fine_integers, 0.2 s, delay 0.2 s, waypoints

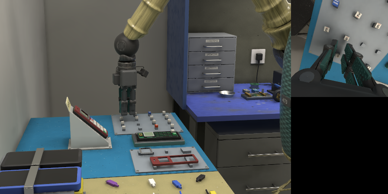R 666 -263 44, 0 0 -100, -15 99 0, 21. Camera 754 1124 440, -11 -96 -25, -99 11 0
66573,-26279,4439,-2434,31318,-18,2073

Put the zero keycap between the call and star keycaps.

66653,-26256,3957,-2475,31290,-17,2073
